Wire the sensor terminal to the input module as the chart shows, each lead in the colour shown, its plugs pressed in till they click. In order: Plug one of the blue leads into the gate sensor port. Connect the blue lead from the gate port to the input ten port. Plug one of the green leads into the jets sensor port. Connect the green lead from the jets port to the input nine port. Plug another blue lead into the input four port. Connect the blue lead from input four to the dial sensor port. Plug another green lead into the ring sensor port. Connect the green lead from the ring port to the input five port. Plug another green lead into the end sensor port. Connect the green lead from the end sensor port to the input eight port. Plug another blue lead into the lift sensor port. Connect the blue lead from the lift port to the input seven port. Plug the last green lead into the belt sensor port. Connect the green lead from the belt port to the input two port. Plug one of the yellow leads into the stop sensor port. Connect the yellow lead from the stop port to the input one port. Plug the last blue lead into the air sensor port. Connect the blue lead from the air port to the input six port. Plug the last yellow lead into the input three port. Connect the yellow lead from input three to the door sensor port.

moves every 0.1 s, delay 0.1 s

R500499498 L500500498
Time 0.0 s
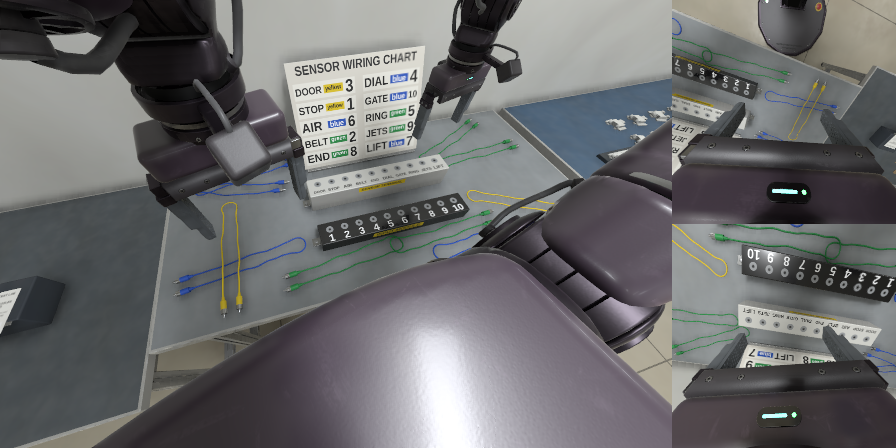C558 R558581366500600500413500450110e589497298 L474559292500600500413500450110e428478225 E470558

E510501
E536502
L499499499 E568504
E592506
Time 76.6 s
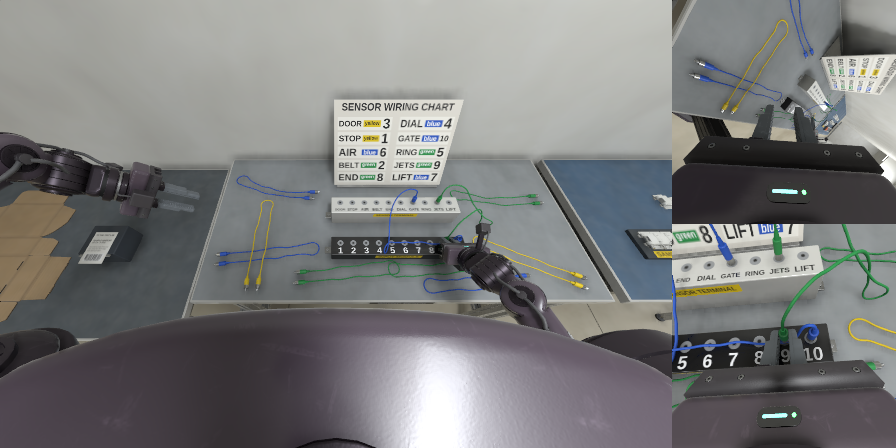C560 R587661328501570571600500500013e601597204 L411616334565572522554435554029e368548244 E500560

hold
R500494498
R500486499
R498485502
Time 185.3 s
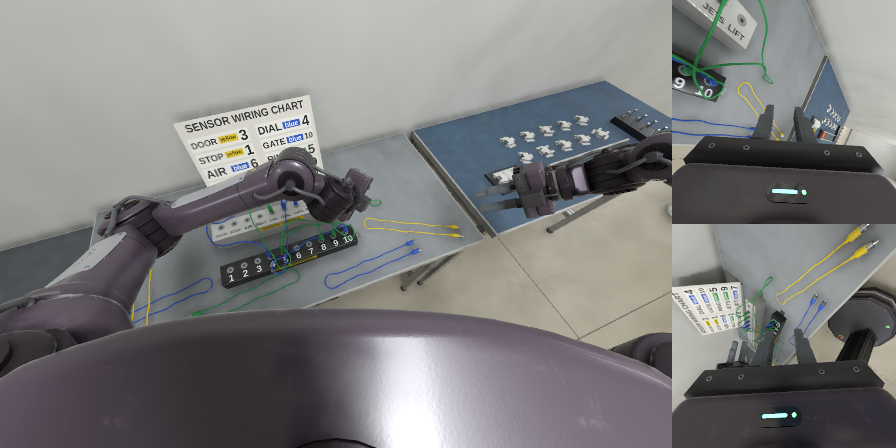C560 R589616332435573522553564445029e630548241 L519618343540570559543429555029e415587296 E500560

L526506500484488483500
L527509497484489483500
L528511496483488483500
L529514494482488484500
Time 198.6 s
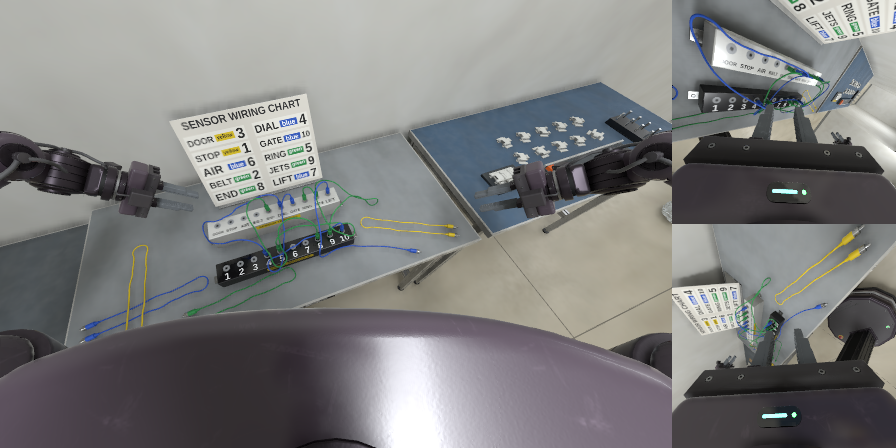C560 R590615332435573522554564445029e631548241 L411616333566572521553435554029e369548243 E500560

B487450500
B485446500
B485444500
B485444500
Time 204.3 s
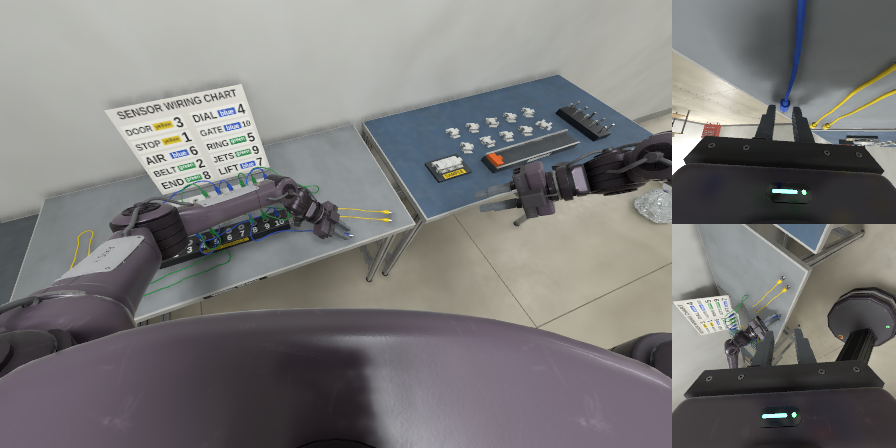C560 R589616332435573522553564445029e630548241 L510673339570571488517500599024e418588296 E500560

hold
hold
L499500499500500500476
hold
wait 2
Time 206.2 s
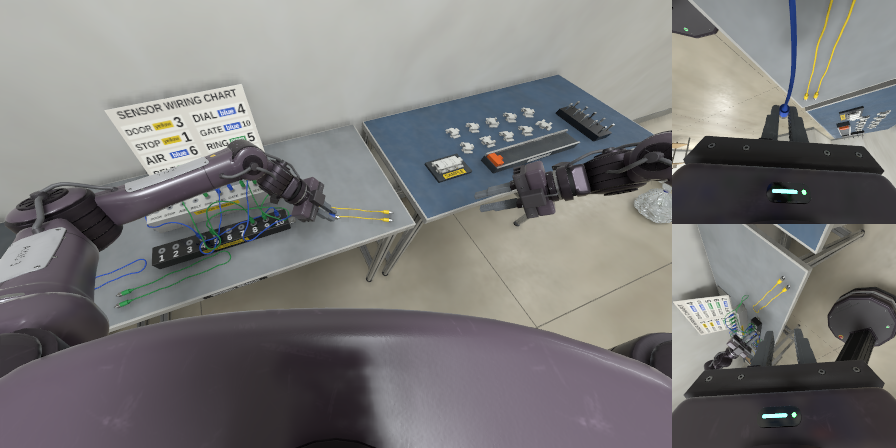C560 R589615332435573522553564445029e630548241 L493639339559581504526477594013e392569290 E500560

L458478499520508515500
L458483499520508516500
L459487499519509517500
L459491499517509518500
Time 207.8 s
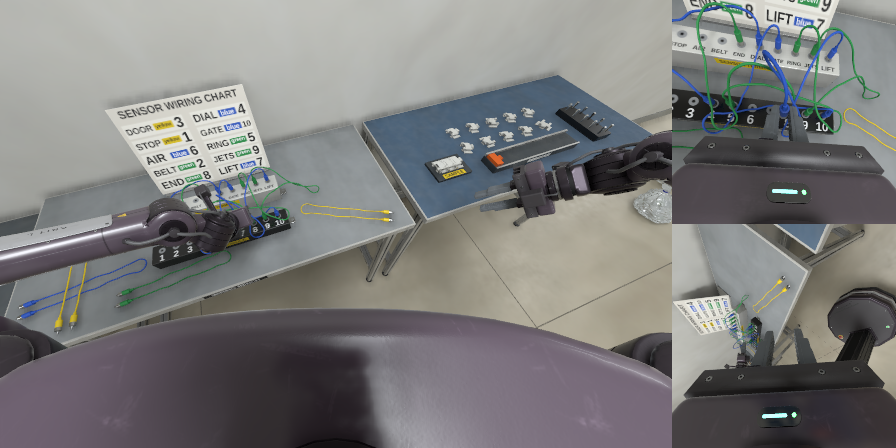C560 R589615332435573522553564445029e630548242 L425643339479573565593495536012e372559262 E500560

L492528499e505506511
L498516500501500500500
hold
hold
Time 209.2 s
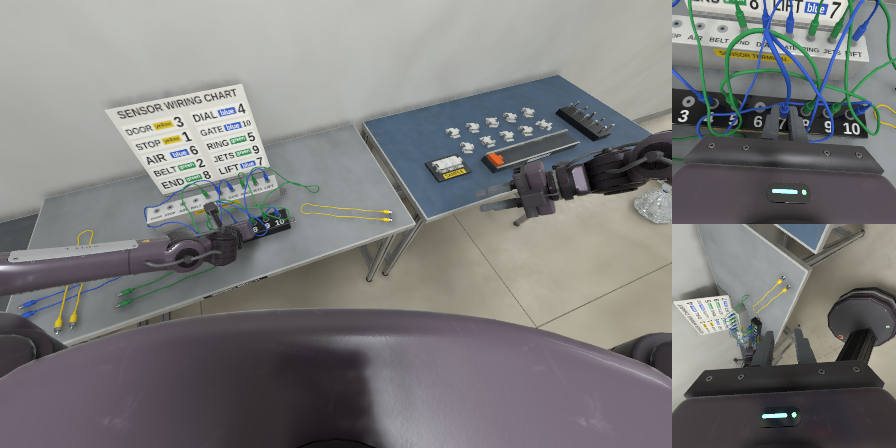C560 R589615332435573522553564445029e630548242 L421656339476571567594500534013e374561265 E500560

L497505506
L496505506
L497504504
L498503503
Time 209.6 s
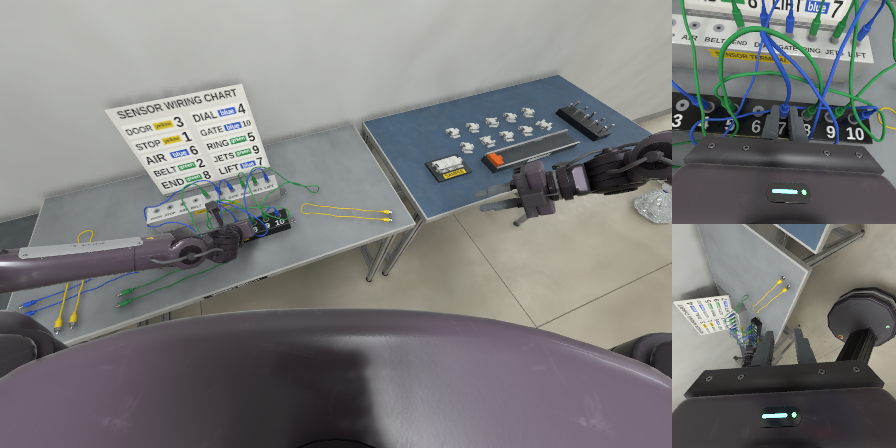C560 R589615332435573522553564445029e630548242 L420659342476571567594500534013e375562267 E500560

L499505501
L499507499
L500509497
L500511496
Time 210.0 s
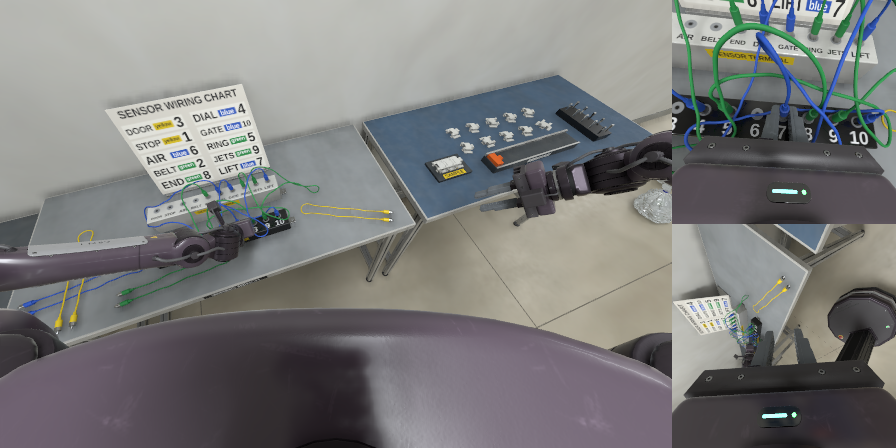C560 R589615332435573522553564445029e630548242 L419660344476570567594500534012e375563268 E500560

L500512495
L500513495
L501511495
hold
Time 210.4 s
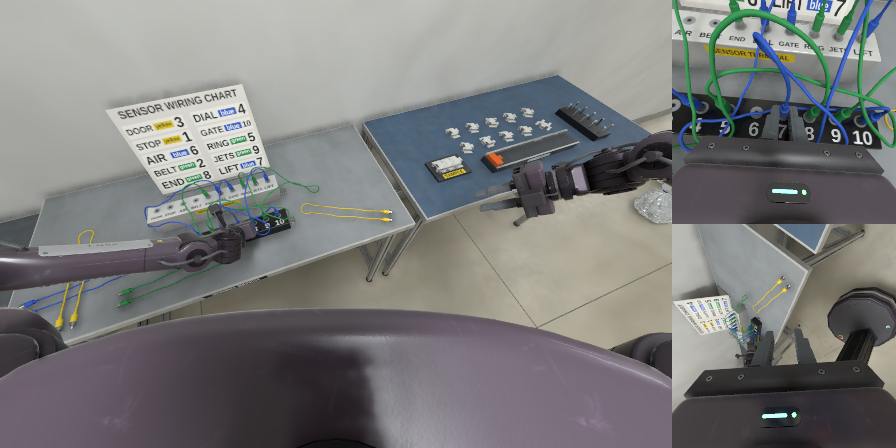C560 R589615333435573522553565445029e630548242 L419662344475569568594500535012e376565270 E500560

L500506496
L499501497
L499500497
hold
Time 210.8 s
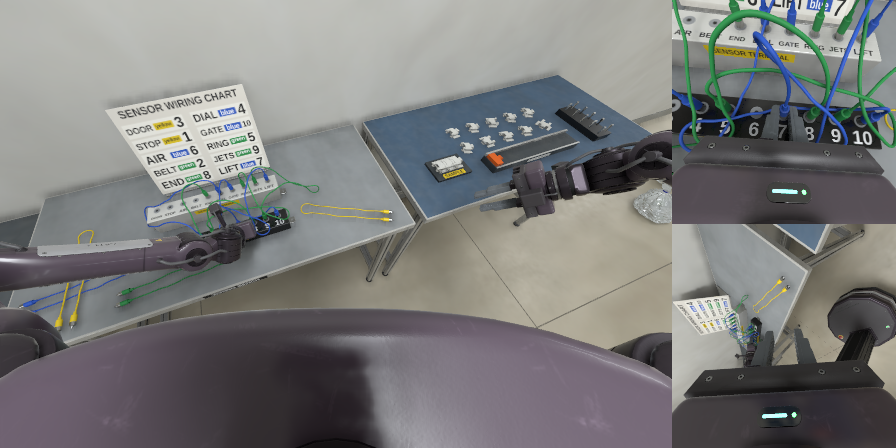C560 R589616333435573522553564445029e630548242 L419662344475570567594500535012e376564269 E500560

L500500497
hold
L500500497499500500516
hold
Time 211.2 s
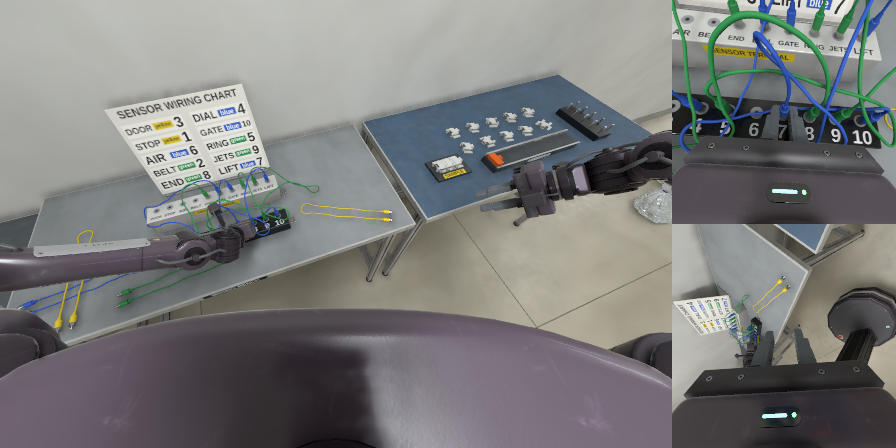C560 R589615332435573522553564445029e630548241 L419662343476570567594500534012e376564268 E500560

hold
hold
hold
hold
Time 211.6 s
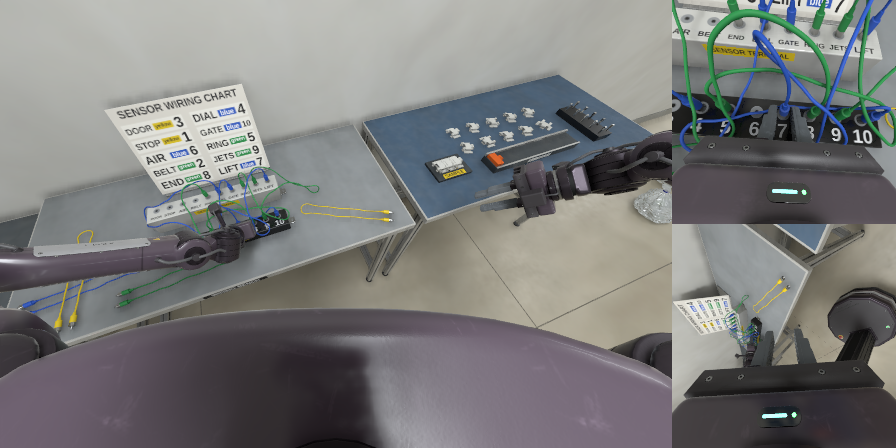C560 R589615332435573522553564445029e630548241 L419662343476571566594500534028e376564268 E500560

L500498498
L503487491
L504473483
L498463480
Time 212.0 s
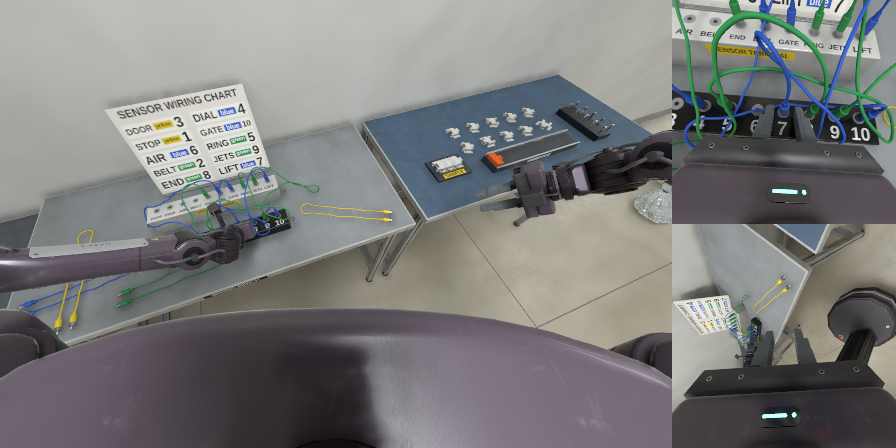C560 R589615332435573522553564445029e630548241 L420660341476571566594500534028e375563266 E500560

L490458482
L479458481
L469462478
L462468477
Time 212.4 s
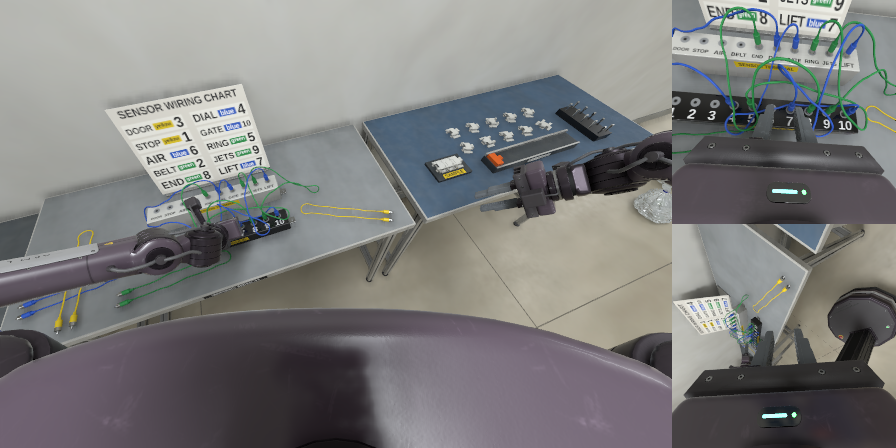C560 R589615332435573522553564445029e630548242 L416642333476571566594500534028e369554251 E500560

L458473476
L456477475e509480436
L454481474e515482440
L453484475499501501500e519484447
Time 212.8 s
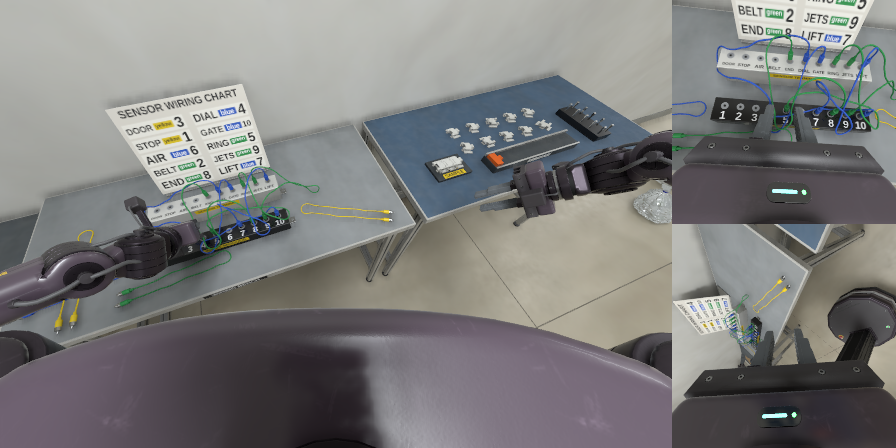C560 R589615332435573522553564445029e630548242 L398629323476571566594500534028e370544222 E500560

L452487475497502503500
L451490475493504507500
L451494474489506510500
L454497476486508512500
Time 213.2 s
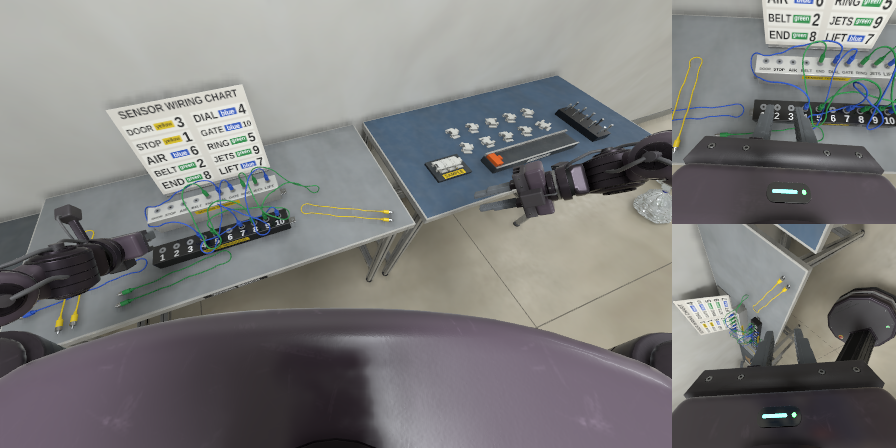C560 R589616333435573522553564445029e630548243 L377624313474573563595507530028e378536203 E500560

L458499478483510514500e501492502
L464501481482511514500e497495508
L469503484481512513500e494494512
L473505485481512513500e491497519
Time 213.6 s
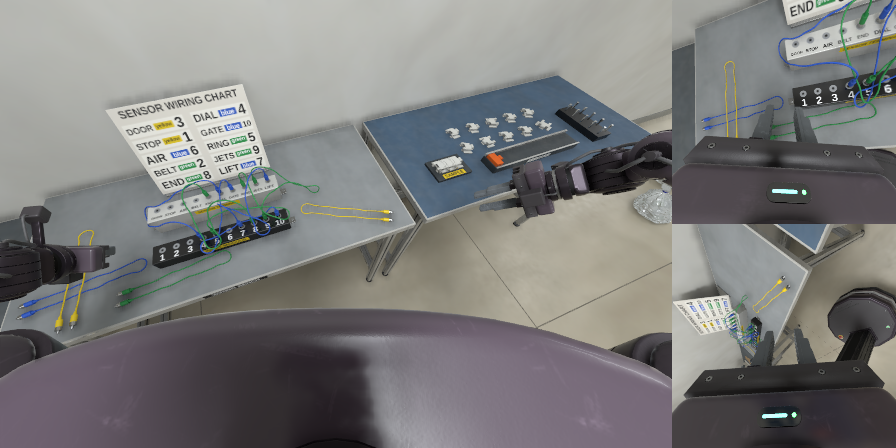C560 R589615333435573522553564445029e630548243 L359623303467581549594532511028e379531202 E500560

L477507487481512512500e490499520
L480508488480512510500
L482508489480512509500
L484510490479513508500
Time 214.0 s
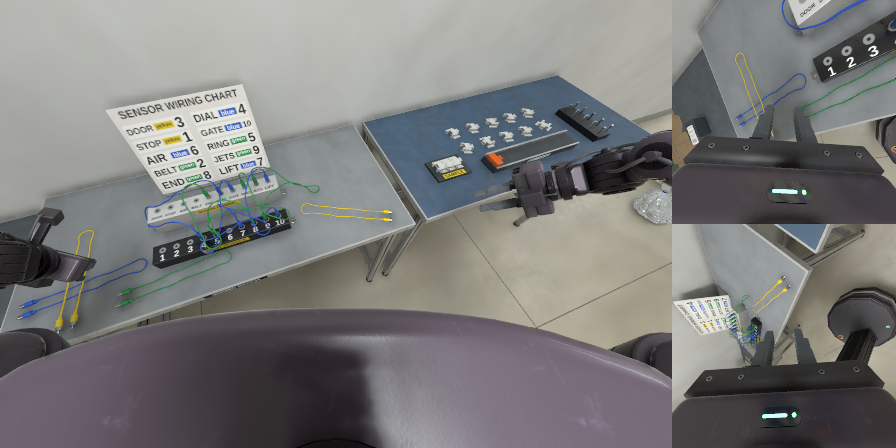C560 R589616333435573522553564445029e630548242 L348626298460586531586547481028e376531210 E500560

L486511491479513507500
L488513492479513506500
L490514493478513505500
L492516493478513504500
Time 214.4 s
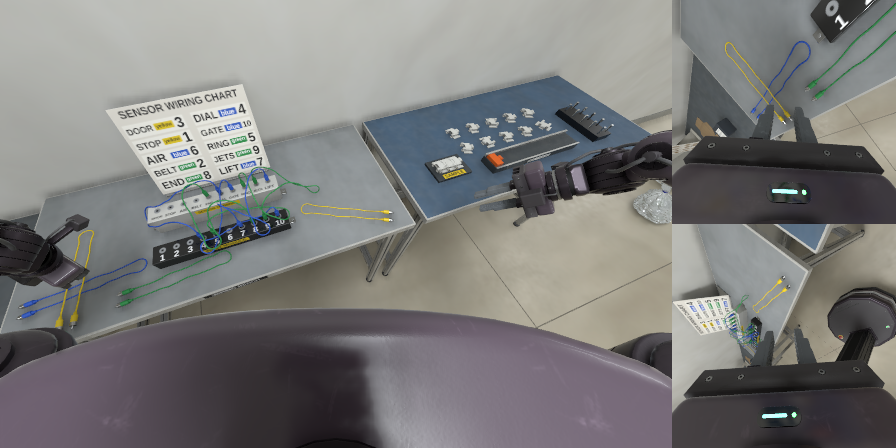C560 R589616333435573522553564445029e630548242 L341632293454588508572543446028e370535224 E500560

L493518494478513503500
L495522495478512501500
L497527495478512500500
L498534496479512500500
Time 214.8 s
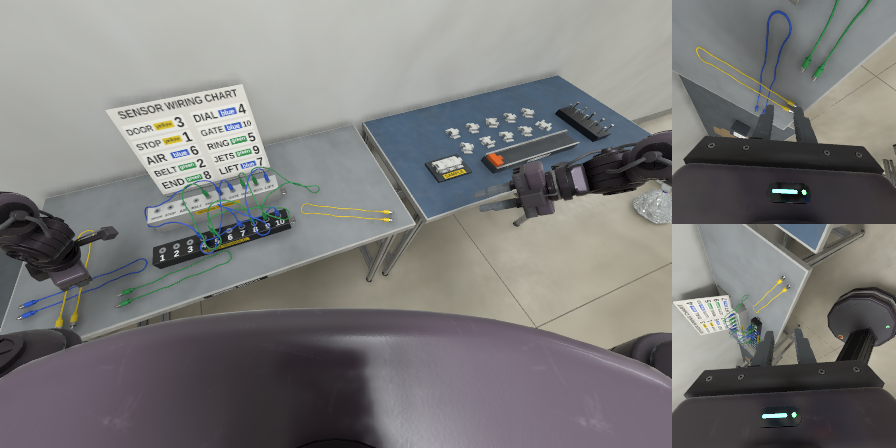C560 R589616333435573522553564445029e630548242 L338640292451587490560525424028e368542235 E500560

L500540497481511499500
L501540498487507499500
L501534498494503500500
L501519498498501500500
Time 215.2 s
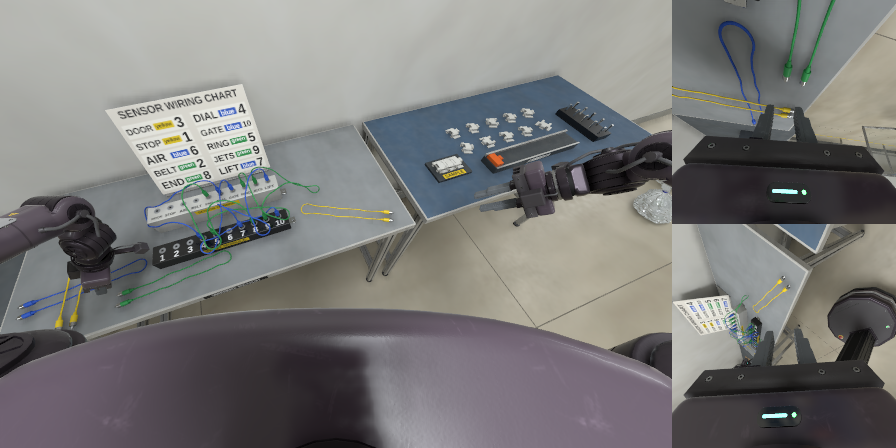C560 R589616332435573522554564445029e631548242 L338657290449582474547501412028e369556248 E500560

hold
hold
hold
hold
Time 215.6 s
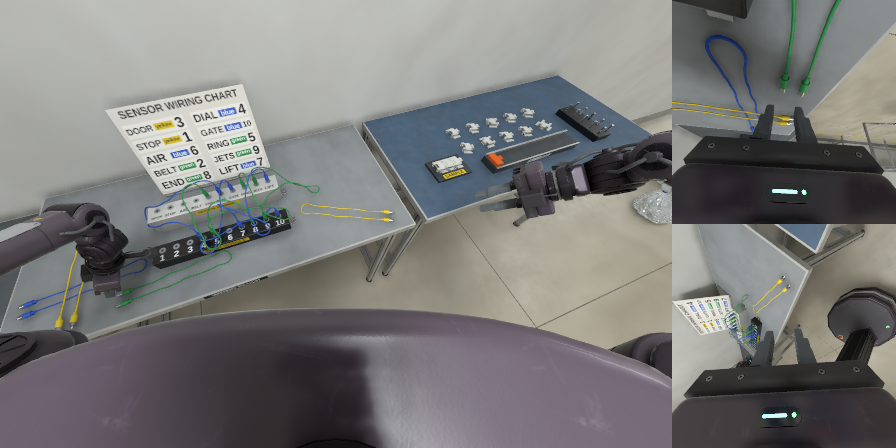C560 R589615332435573522553564445029e630548242 L338662290449582473546500411028e370559251 E500560

hold
hold
L500499500
hold
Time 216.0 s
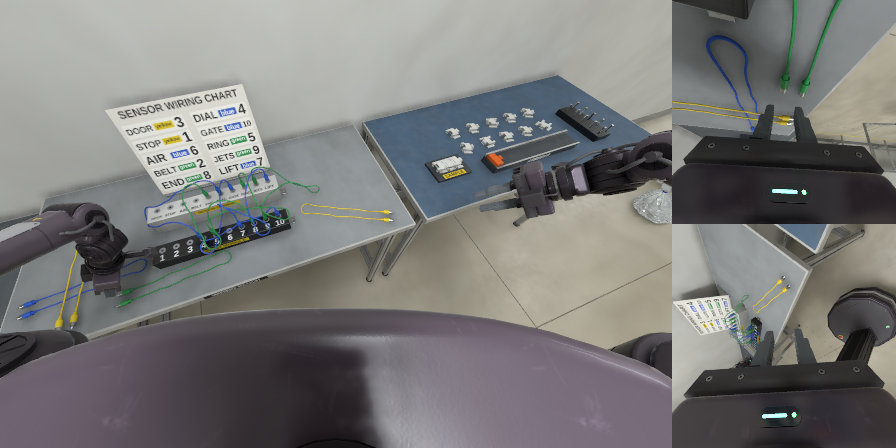C560 R589616332435573522553564445029e631548242 L338662290449582473546500411028e370559251 E500560

hold
hold
L502512500500502500496
L503524501500504500500
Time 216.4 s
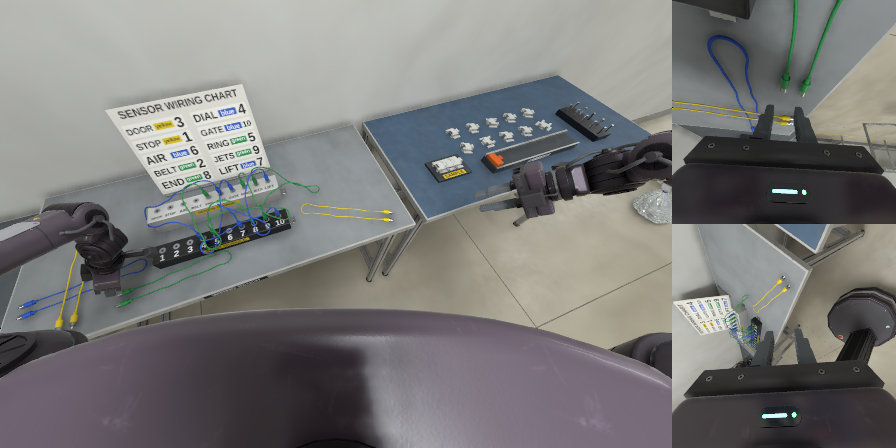C560 R589616332435573522553564445029e630548242 L338664291449582474545500411028e370560252 E500560

L501524500
L500519499
L500513499
L501509499
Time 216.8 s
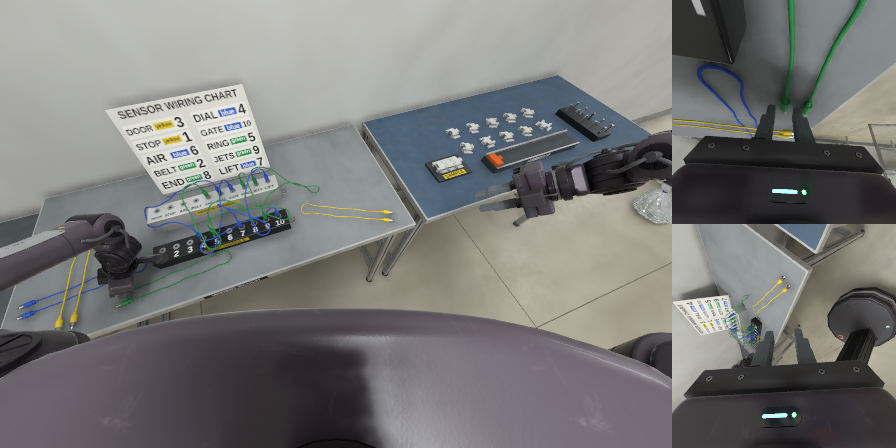C560 R589616332435573522553564445029e631548242 L338673291448582475543499410024e372565254 E500560

L501505499
L500502499
hold
hold
L500500499501500500476
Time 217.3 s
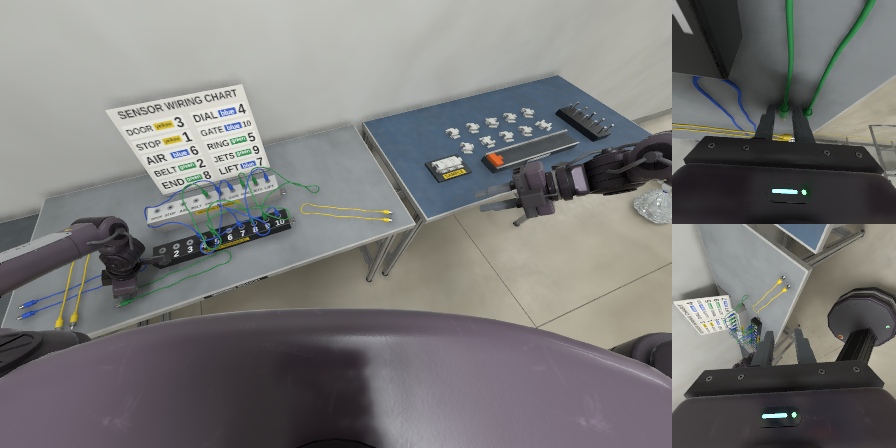C560 R589616332435573522553564445029e630548242 L338675291448582475543500410024e372566255 E500560

hold
hold
hold
hold
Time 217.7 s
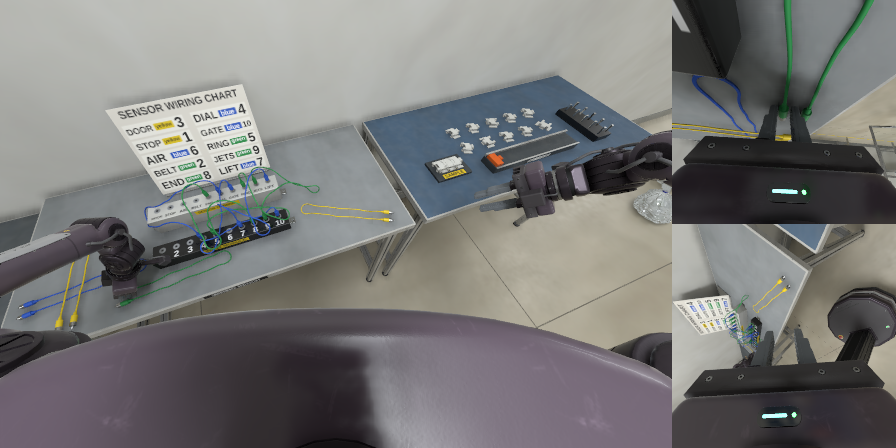C560 R589616332435573522553564445029e630548242 L339675291448582476543500410013e371565254 E500560

hold
hold
hold
L500485500
L501468501
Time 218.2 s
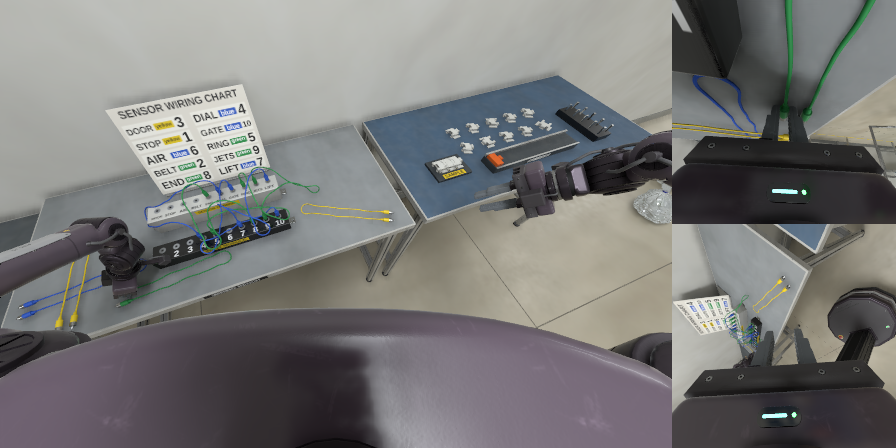C560 R589616332435573522553564445029e630548242 L339674291448582476543500410012e372565254 E500560

L502455504503499498500
L505449507507498496500
L508448512512497493500
L510450517517496491500
